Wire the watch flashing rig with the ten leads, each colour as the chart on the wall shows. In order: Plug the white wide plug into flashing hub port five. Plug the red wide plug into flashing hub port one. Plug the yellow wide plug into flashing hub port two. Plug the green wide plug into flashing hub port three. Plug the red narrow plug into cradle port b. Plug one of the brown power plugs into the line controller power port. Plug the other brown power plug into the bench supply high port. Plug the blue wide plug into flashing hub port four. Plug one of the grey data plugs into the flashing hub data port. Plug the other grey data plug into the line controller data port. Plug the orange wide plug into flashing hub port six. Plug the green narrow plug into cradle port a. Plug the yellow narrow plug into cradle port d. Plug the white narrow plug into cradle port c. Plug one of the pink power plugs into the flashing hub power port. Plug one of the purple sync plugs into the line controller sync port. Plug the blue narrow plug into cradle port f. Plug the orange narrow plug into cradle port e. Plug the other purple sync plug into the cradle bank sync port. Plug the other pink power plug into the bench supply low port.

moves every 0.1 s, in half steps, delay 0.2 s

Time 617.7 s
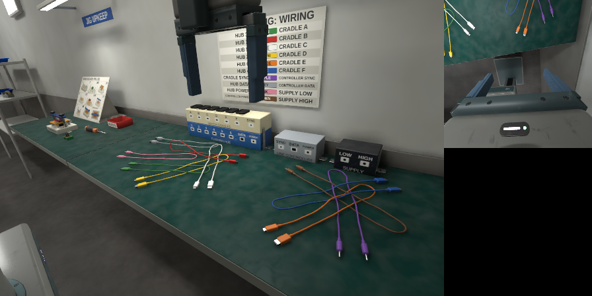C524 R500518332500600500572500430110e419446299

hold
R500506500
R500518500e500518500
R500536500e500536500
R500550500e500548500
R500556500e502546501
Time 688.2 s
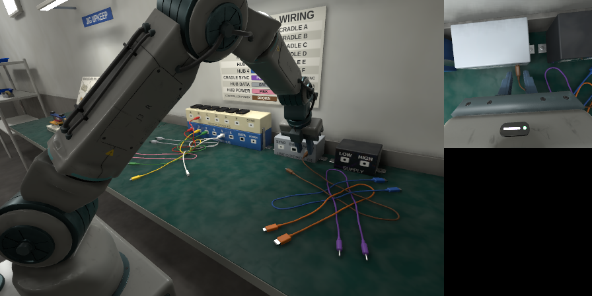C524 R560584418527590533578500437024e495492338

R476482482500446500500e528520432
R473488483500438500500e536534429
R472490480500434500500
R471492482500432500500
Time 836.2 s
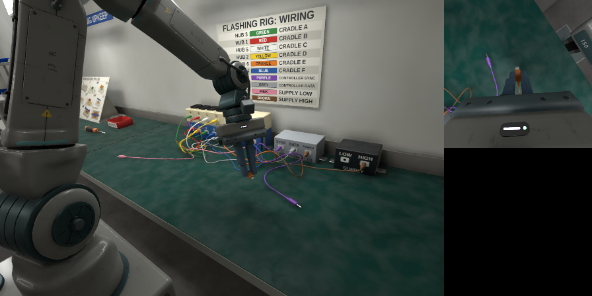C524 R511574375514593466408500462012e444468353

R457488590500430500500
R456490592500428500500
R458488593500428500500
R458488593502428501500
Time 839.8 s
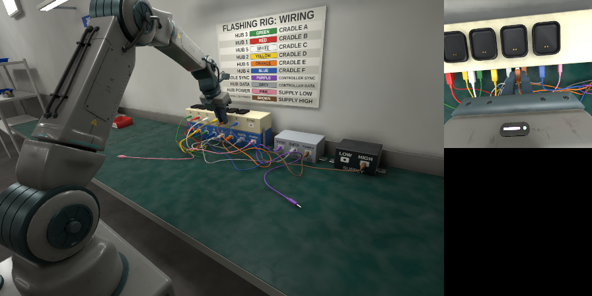C524 R496573473523593528578500437012e454486380

R506500505
R501500498503500499500
R499500497
R499500497
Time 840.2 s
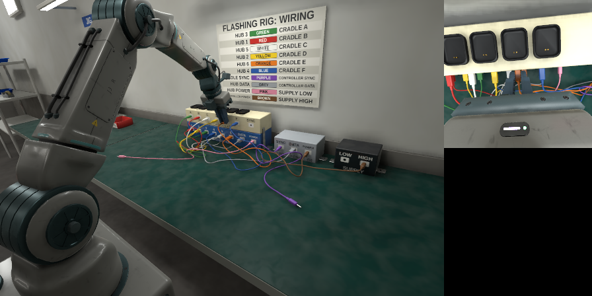C524 R497573474523593528578500437012e454486381

hold
hold
R501500498500500500511
hold
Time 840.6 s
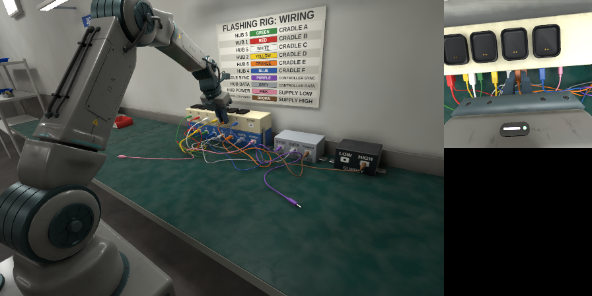C524 R497573474523593529578500437012e454486380

hold
hold
R495486496
R491462487
R491442467500504500500
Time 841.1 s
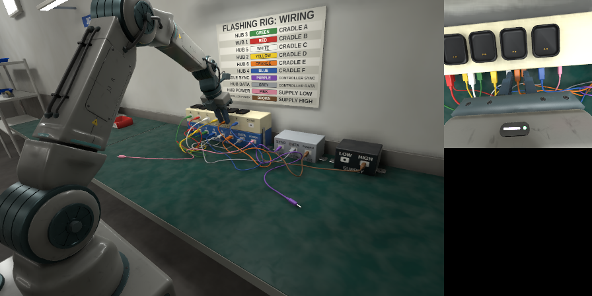C524 R497573474523593529578500437023e454486380

R499436442500512500500
R515450418500524500500
R530474406500540500500
R541500400500552500500
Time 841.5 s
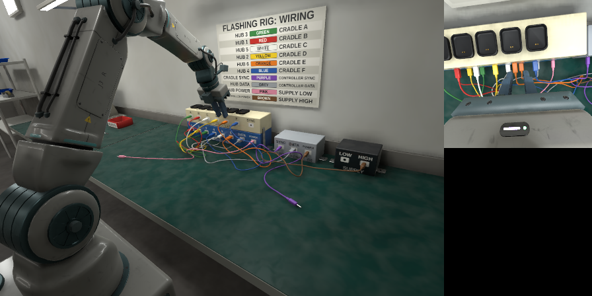C524 R496563468524593528576500435023e451480373

R548516401500558500500
R550522400499560497500
R550524400499562497500
R549526399499562497500
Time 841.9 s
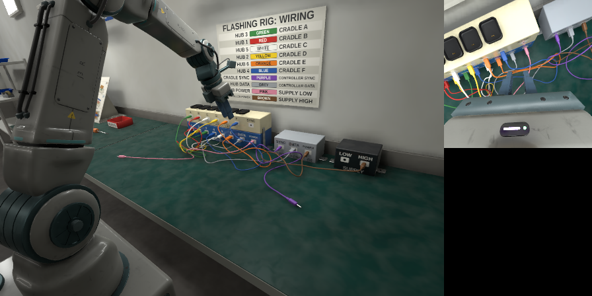C524 R503561448532593519551501414023e446473364

R549524399500560500500
R549524399500560500500
R547524398498562499500
R547526398499562497500
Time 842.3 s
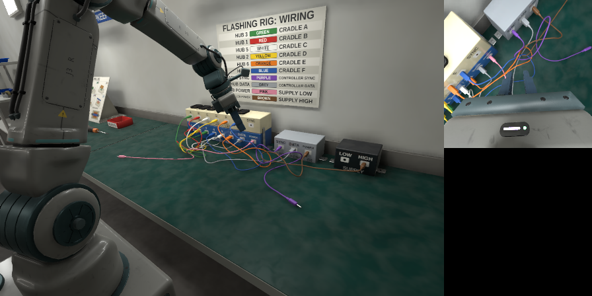C524 R513566428539592504511500401023e444471361

R546526400499560497500
R545526397498560499500
R544524399498560499500
R544524399498562499500
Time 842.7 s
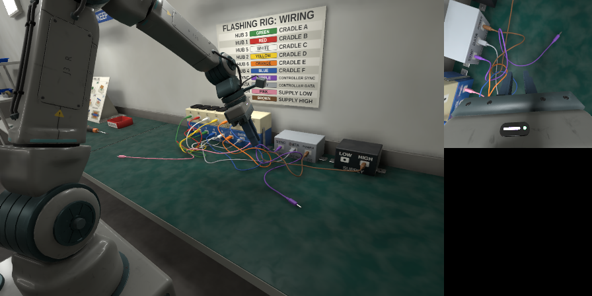C524 R522571407538592488469501405023e445472361

R544526399498562499500e534514512
R541530405498556499500e539518512
R538538412498550499500e541520515
R530546428498538499500
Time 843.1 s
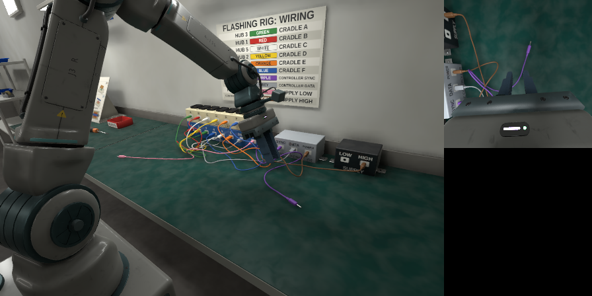C524 R531576387530591472432500427023e450474363

R522554449498522499500
R515550469498508499500
R506538487
R502524496
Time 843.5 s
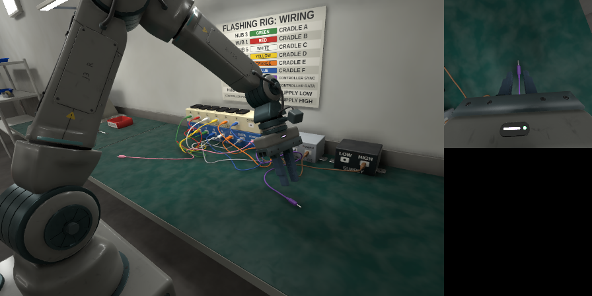C524 R537585372522591464415500448023e458478367

R500514500
R500506500
hold
hold
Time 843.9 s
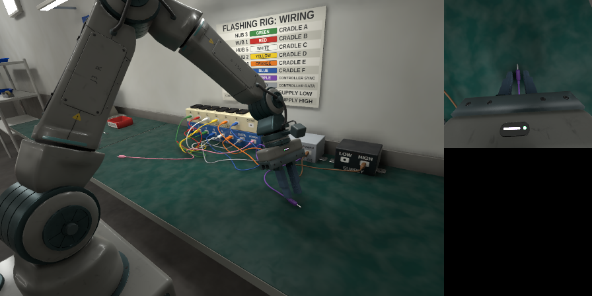C524 R538591370522591464414500448023e461481369

hold
R500502500502502501500
R500508500
R500512500502502501500
R500514500502502501500
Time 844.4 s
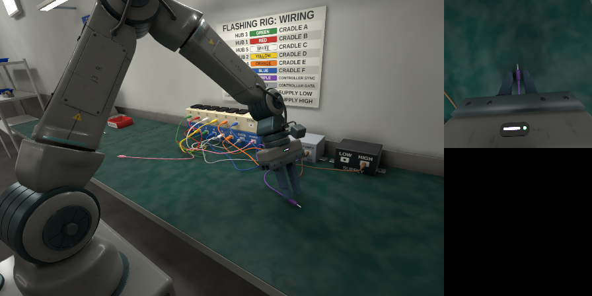C524 R538591370521591464414500449023e461481369

R500512500502502501500
R500512500
R500512500
R500512500
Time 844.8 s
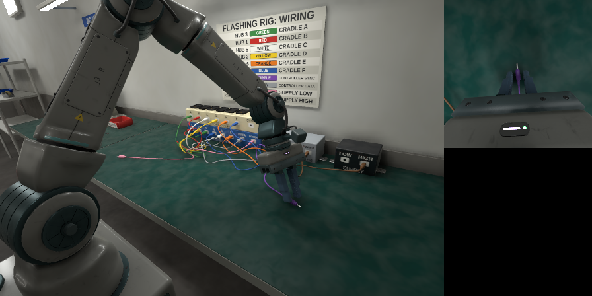C524 R538594370520591465413500450023e462482370

R500512500
R500512500
R500512500
R500500500
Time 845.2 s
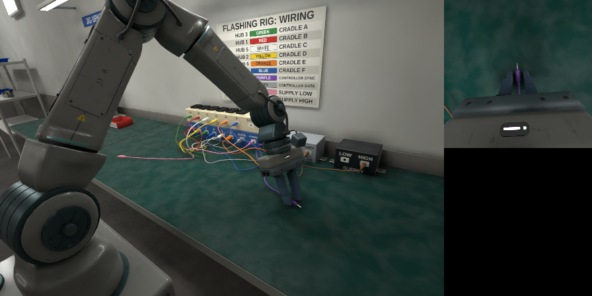C524 R538596370520591465413500450023e463483371

hold
hold
hold
hold
